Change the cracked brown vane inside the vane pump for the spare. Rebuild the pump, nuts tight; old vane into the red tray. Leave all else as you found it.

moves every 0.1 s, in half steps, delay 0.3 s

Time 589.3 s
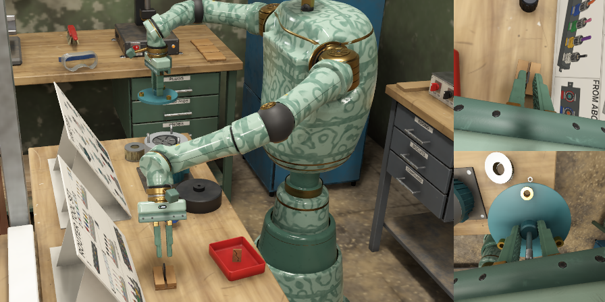C527 R449704750500600499455501589027e478650816 L472733564510587451402500480013e533658596

L500520500
L501512502
L502506501
hold
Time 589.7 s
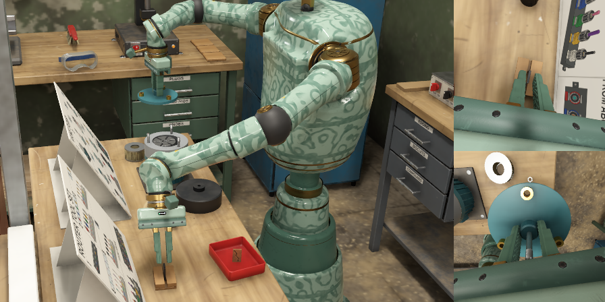C527 R449704750500600499455501589027e478650816 L472739564510586451402500480013e532661597

hold
L500498500
hold
L500498500500500500487
L502498499
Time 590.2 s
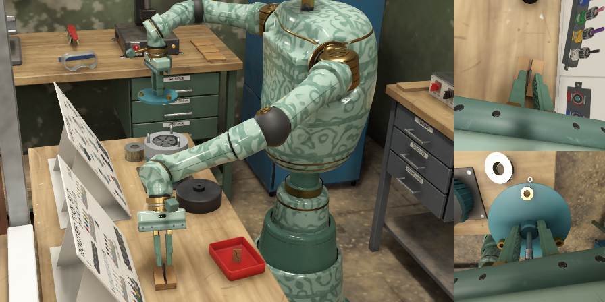C527 R449704750500600499455501589027e478650816 L472740564510586451402500480013e532662598

hold
hold
hold
L502494501
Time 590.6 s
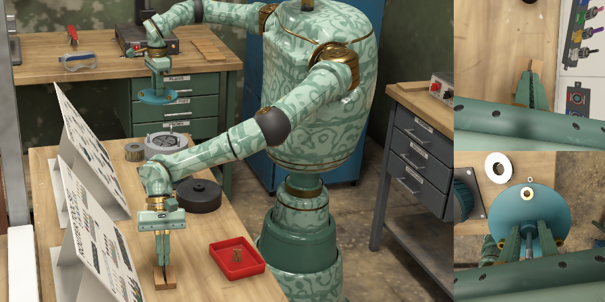C527 R449704750500600499455501589027e478650816 L472740564510586451402500480003e532662598

L502488499
L500478500
L501474502
L502478501
L502484499
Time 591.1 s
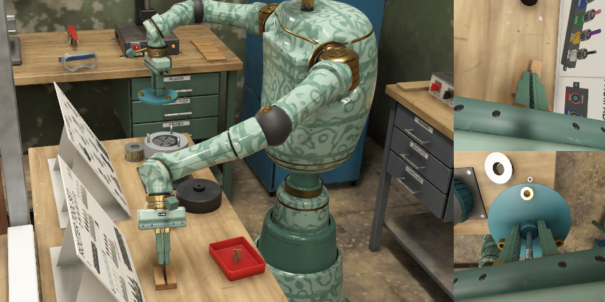C527 R449704750500600499455501589027e478650816 L472738564510586451402500480003e532662597

hold
hold
hold
hold
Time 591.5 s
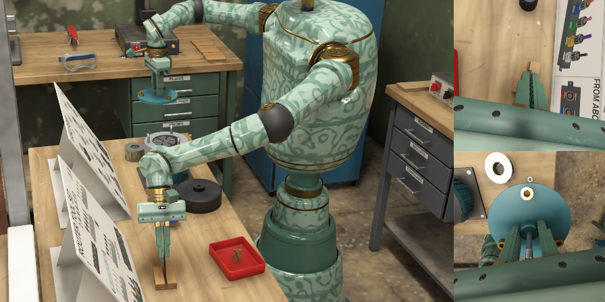C527 R449704750500600499455501589027e478650816 L472734564510586451402500480003e533659596

L502492512500504500500
L500484529500508500500
L499474552500516500500e511474488
L499466571500524500500
L500462584502528499500
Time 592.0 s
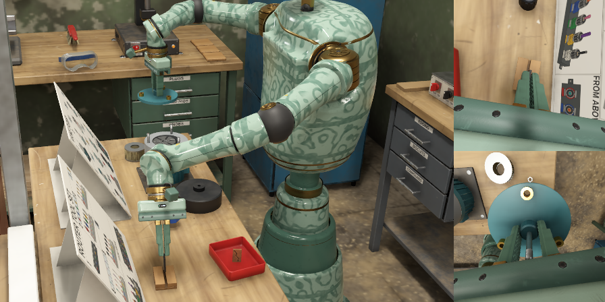C527 R449704750500600499455501589027e478650816 L472733566509586450402500482003e534659596

L499458594502530499500
L499458594500530500500
L498460597500530500500
L498460597501530498500
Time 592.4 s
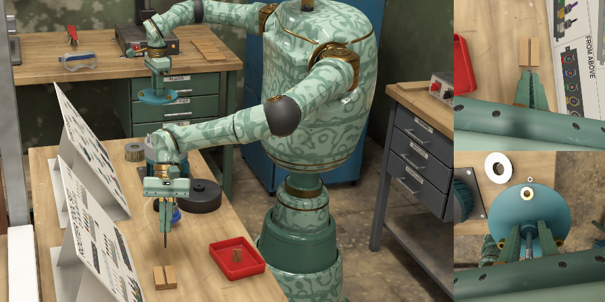C527 R449704750500600499455501589027e478650816 L471726583499586450400499501003e536653593

L499460599501532498500
L499460599500532500500
L499464599500530500500e470472524
L499464599500530500500
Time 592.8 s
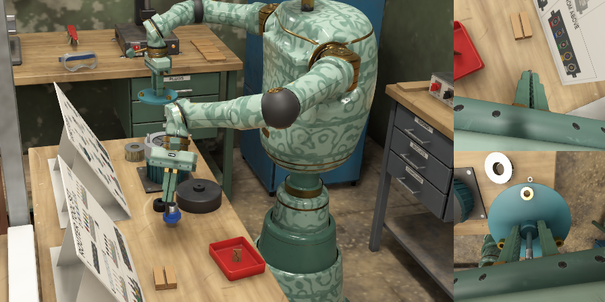C527 R449704750500600499455501589027e478650816 L470717604487586451403500525003e535648593

L499464601502532499500
L499466601502532499500
L500468602500532500500
L500470602500532500500
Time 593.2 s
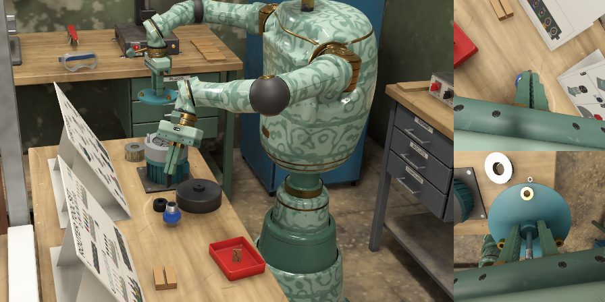C527 R449704750500600499455501589027e478650816 L469709626476586455412500547003e530643598

L499472601502530499500
L498474603502530499500
L500476604500532500500
L500480604500532500500e464498555
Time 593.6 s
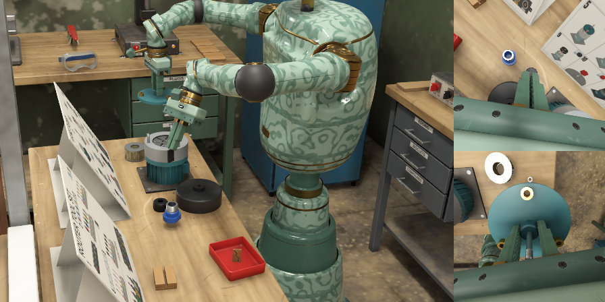C527 R449704750500600499455501589027e478650816 L468702648466586463426500567003e522638606

L500488604500532500500
L502500604502532499500
L501512600502530501500
L500526577501526502500
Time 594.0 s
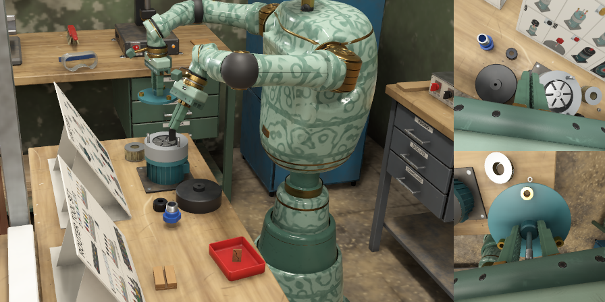C527 R449704750500600499455501589027e478650816 L468697671459587472444500583003e513635618

L502540554500522500500
L502540529502516499500
L500532508502510501500
L502518499
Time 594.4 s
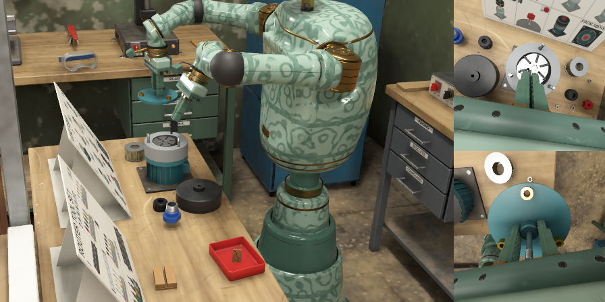C527 R449704750500600499455501589027e478650816 L467702691454587481463501593003e506639631

hold
hold
hold
L499502498502500501500
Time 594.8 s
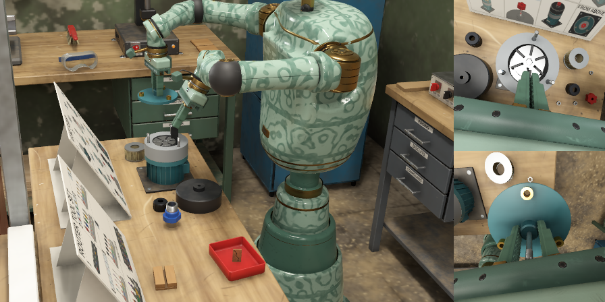C527 R449704750500600499455501589027e478650816 L467707693452587485469499595003e505645632

L499504498
L501502498502500501500
hold
hold
hold
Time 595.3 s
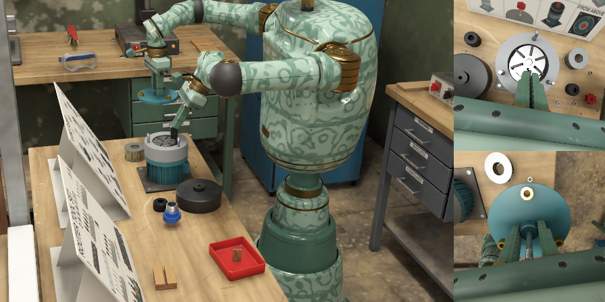C527 R449704750500600499455501589027e478650816 L467708693452586486469498595003e506646632

L502500499
L502502499
L502502499
L502502499
L502504499
L502506499
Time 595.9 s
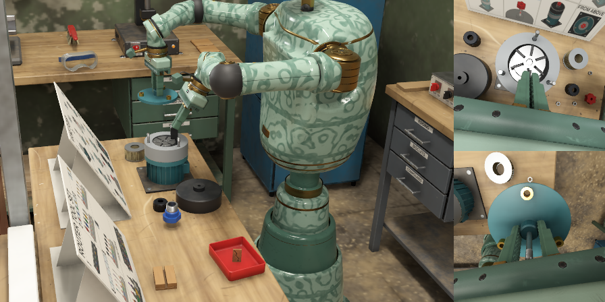C527 R449704750500600499455501589027e478650816 L467708693452586486469498595003e506647631

hold
L500500500502500499500
hold
L502498499
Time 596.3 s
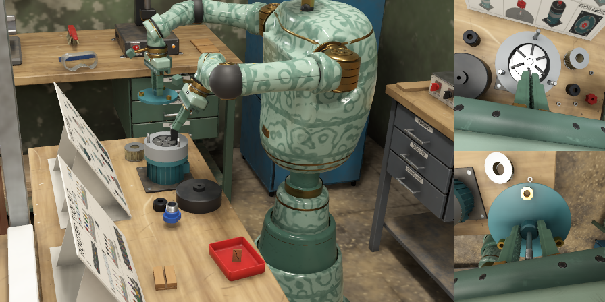C527 R449704750500600499455501589027e478650816 L467710693452586486468498595003e506647631

hold
L502506501
L502514501
L502522499
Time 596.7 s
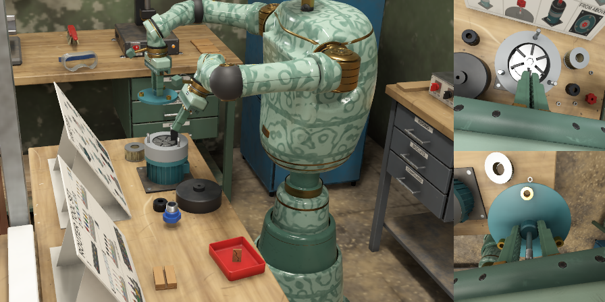C527 R449704750500600499455501589027e478650816 L467710693452587487468497595003e506648631

L502526499e501528504
L502526499
L502524499
L502518499
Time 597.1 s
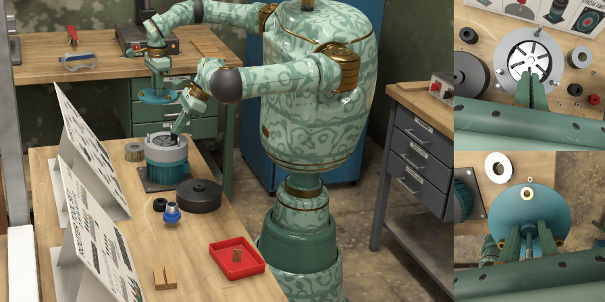C527 R449704750500600499455501589027e478650816 L467714693452587487468497595003e506650631

L502512499
hold
hold
L500502500500500500510
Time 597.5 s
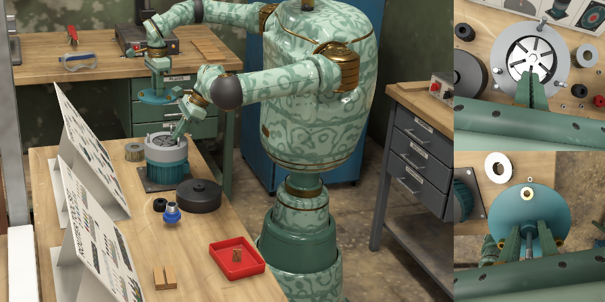C527 R449704750500600499455501589027e478650816 L467718693452587487468497595003e506655631

L500502500500500500507
hold
hold
L500496500
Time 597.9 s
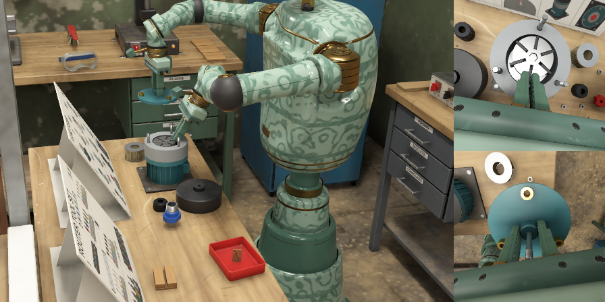C527 R449704750500600499455501589027e478650816 L467719693452587487468497595013e506655631

L500488500
L500474500
L502460499
L502460499
L500470500
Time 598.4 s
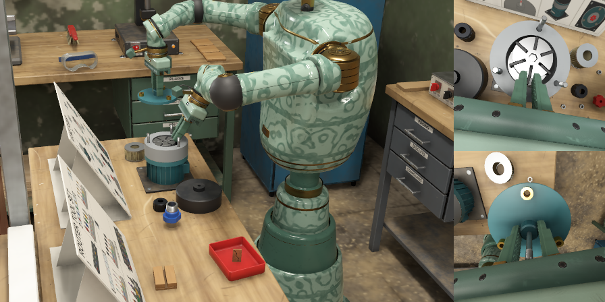C527 R449704750500600499455501589027e478650816 L467718693452587487468497595010e506654631

L500482500
hold
hold
hold
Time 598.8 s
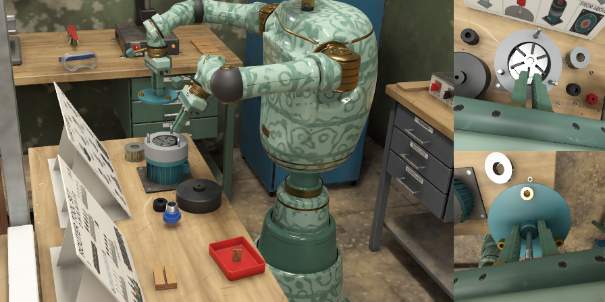C527 R449704750500600499455501589027e478650816 L467710693452587487469497595010e506649631

R504496493 L505492490499500498500
R505496482 L512486478501500496500
R508494464 L521482452502498493500
R511494447 L529482429503498489500
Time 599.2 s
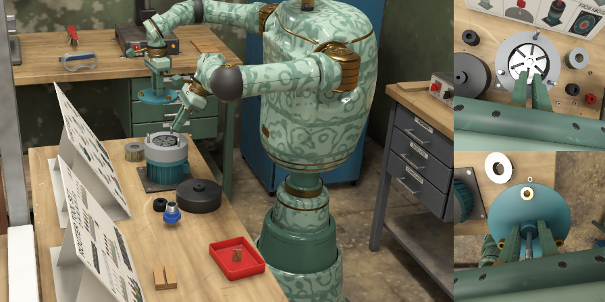C527 R449704750500600499455501589027e478650816 L467709693452587487469497595010e506648631

R515494426 L535482414502500487500
R520494413 L537482409502500487500
R520494406 L539482407504498484500
R521496404 L539486407504500484500
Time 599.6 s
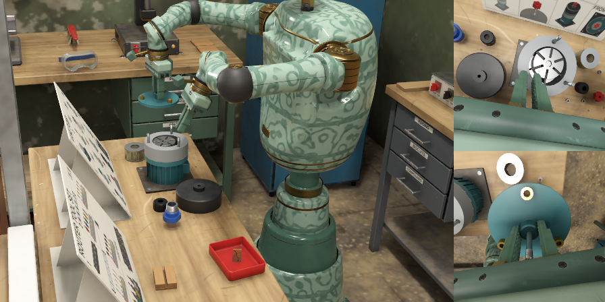C527 R451704741500600500455500589027e475650811 L472705681458590488468497595010e511645620

R520496402 L538486405504500484500e581502421
R520496402 L540486404504498484500e584504431
R522498406 L540486404502498485500
R520502413 L539486407502500487500
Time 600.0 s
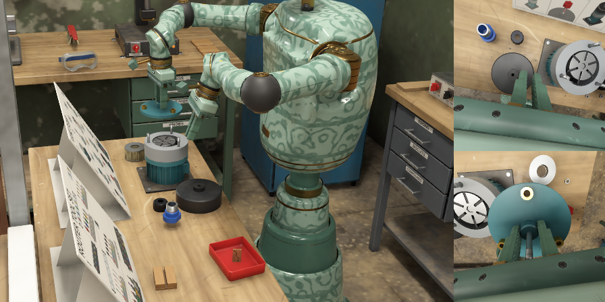C527 R455704720500600500455500589027e468648793 L481702661467594491468498595010e525643602

R515504426e499510427 L539486407504500484500
R514504442 L539486407504500484500
R507506462 L538486405502500485500
R505506482 L541488406502498485500
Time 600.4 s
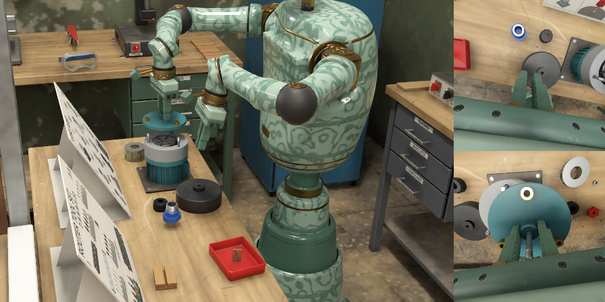C527 R459705699500600500455500589027e465648773 L490699640478597494467498595010e544643588

R503504495 L541488406504498484500
L538486405502500485500
R500496500 L537488409502500487500
L534490421502500487500
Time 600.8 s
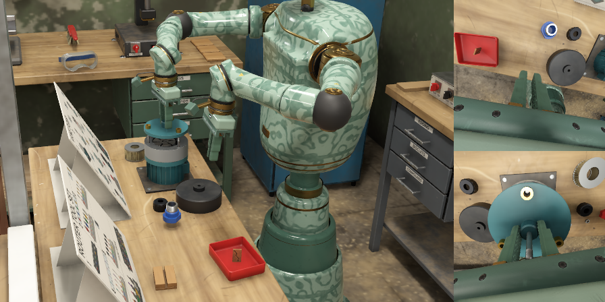C527 R461707692500600499455501589027e466650764 L498696619488599497467499594010e563643582

L524492442501500489500
L514494462
L507496483
L505498494499500498500
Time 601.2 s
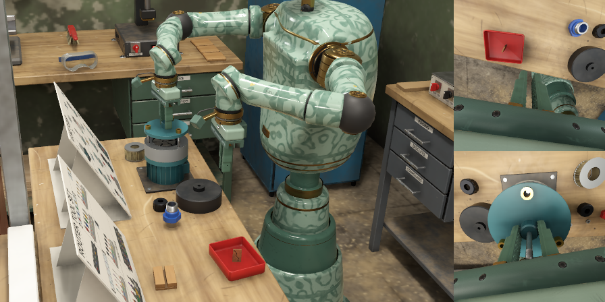C527 R461707692500600499455501589027e466650764 L506694601498600500467499594010e575644580

R502496501
hold
hold
R501502502
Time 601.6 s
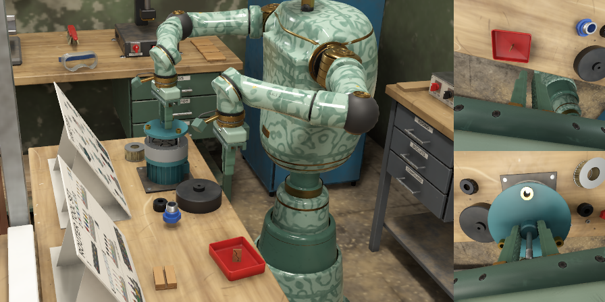C527 R461707692500600499455501589027e466650764 L508694598500600500467500594010e577644580

R501506502
R502508501
R502508499
hold
R501498502
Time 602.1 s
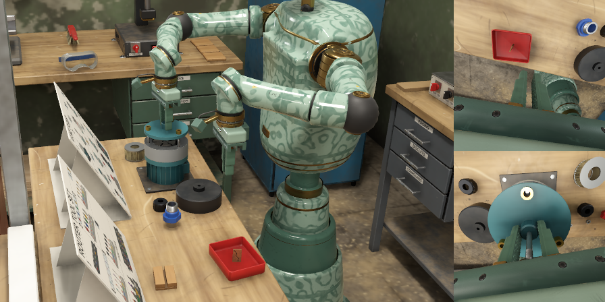C527 R461708692500600499455501589027e466651764 L508694598500600500467500594010e577644580

hold
hold
R502504499
R502512499
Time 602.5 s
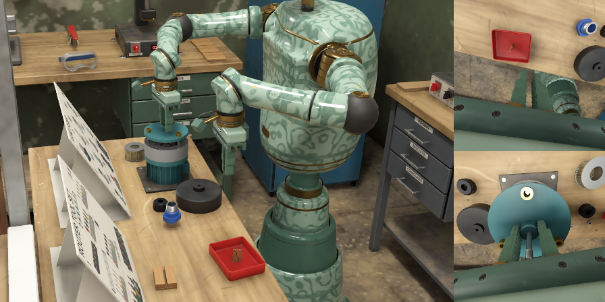C527 R461710692500600499455501589027e466652764 L507694598500600500467500594010e577644580

R501520502
R501524502
R501518502
R502508499
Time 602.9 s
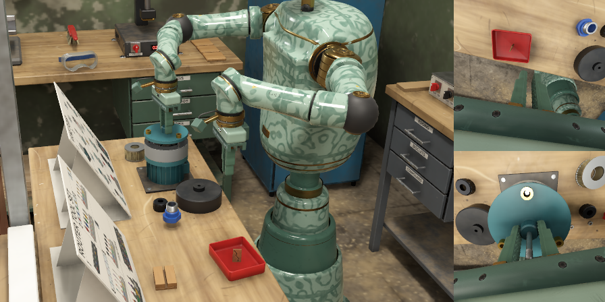C527 R461711692500600500455501589027e466653764 L507694598500600500467500594010e577644580

R502502499
hold
hold
R501502502500500500513
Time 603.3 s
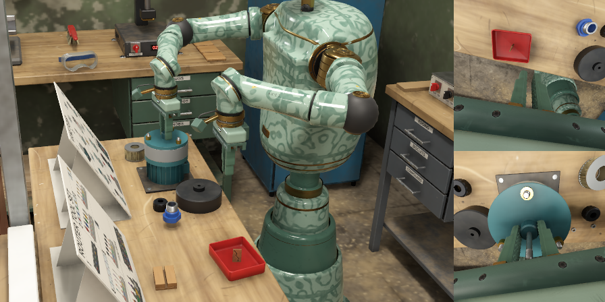C527 R461716692500600500455500589027e467656764 L507694598500600500467500594010e577644580

hold
hold
hold
R500492500
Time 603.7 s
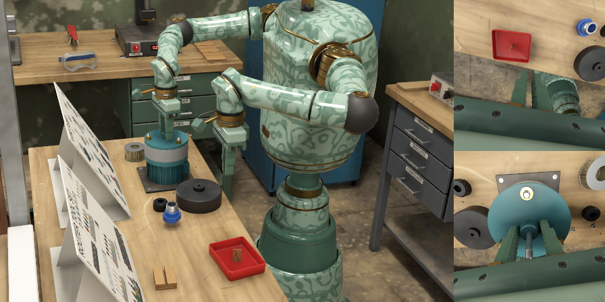C527 R461716692500600500455500589040e467656764 L508694598500600500467500594010e577644580

R500480500
R502460499
R502434501
R501420502
R499422502
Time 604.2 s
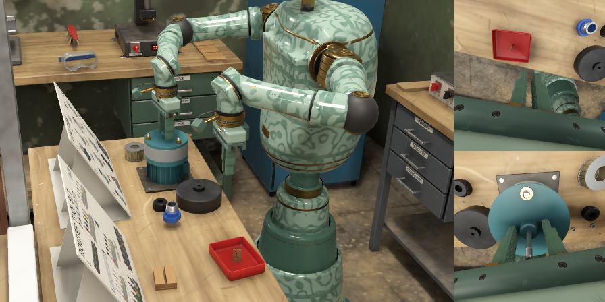C527 R461714692500600500455500589040e466655764 L508694598500600500467500594010e577644580

R495438510502502499500
R489462524
R481490541500504500483e498502540
R472518561500504500500
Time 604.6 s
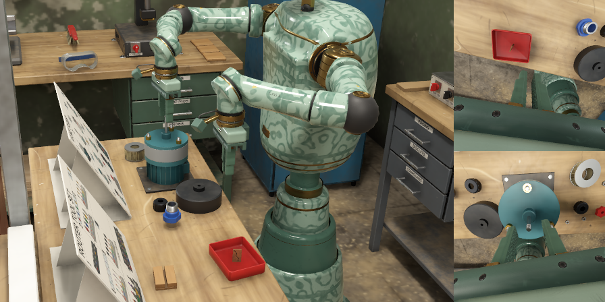C527 R461699692500600499455501589040e466644765 L508694598500600500467500594010e577644580

R465538571500506500500
R464550574500506500500
R466556573502506499500
R467560571502506499500
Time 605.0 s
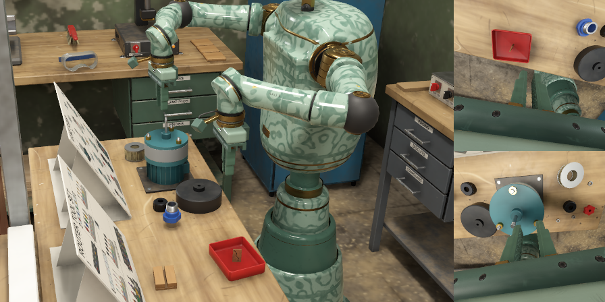C527 R456696701500600500457500590023e466643773 L508694598500600500467500594010e577644580

R467564571500506500500
R466566569500506500500
R468568566500506500500
R471570563501506502500
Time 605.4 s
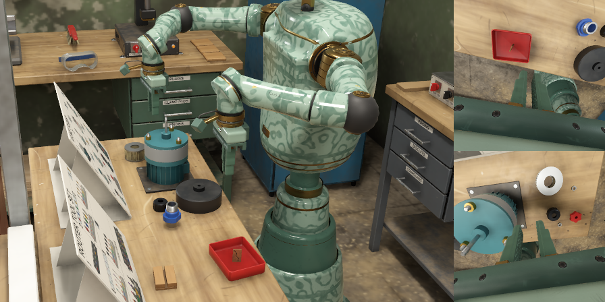C527 R448708717500600500462500592023e467651787 L508694598500600500467500594010e577644580

R470570561501506502500
R470574561500506500500
R473574556500506500500
R479570548501506502500
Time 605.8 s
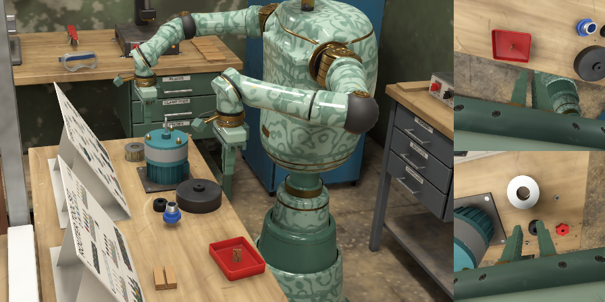C527 R441723732500600500466500594023e470660797 L508694598500600500467500594010e577644580

R483558534
R491540519
R498522507498502501500
R501508502
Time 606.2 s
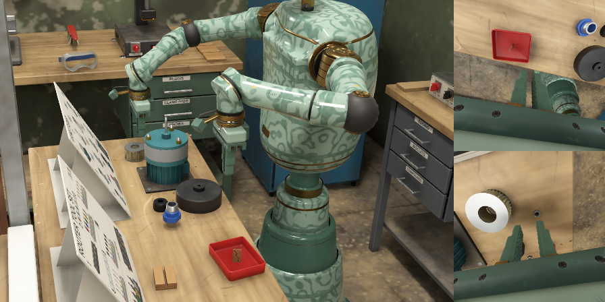C527 R435740744501600500470500595023e474668802 L507694598500600500467500594010e577644580

hold
hold
R500504500
R500510500502500501500
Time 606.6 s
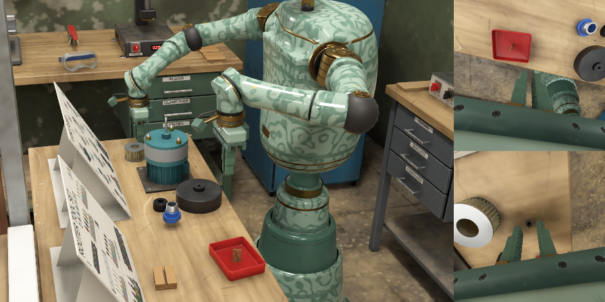C527 R434746747500600500472500596023e475671802 L508694598500600500467500594010e577644580

R502516499
R502520499
R502516499
R500508500
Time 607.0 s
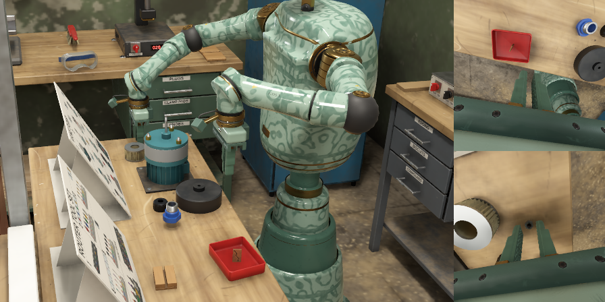C527 R434748747500600501472499596023e475672802 L508694598500600500467500594010e577644580

R500504500
hold
hold
R500498500500500500477
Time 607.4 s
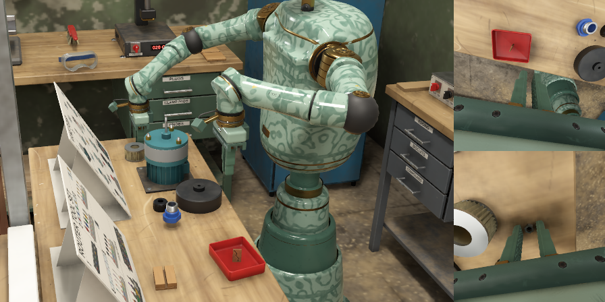C527 R434751747500600501472499596023e475674801 L508694598500600500467500594010e577644580

hold
hold
hold
hold
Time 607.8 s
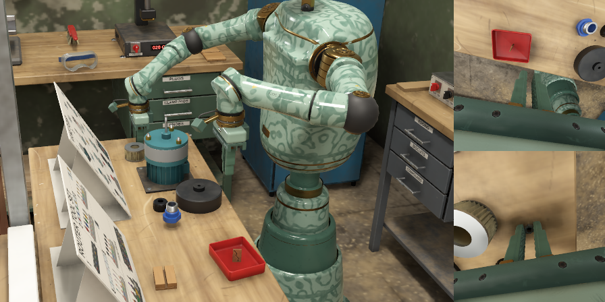C527 R434751747500600501472499596012e475674801 L508694598500600500467500594010e577644580

R502494501
R502488501
R500480500
R500476500
R500480500
R501486502
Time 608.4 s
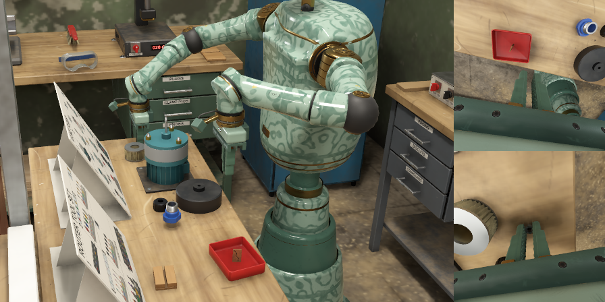C527 R434750747500600501471499596012e475673801 L508694598500600500467500594010e577644580

hold
hold
hold
R503486495500480500500
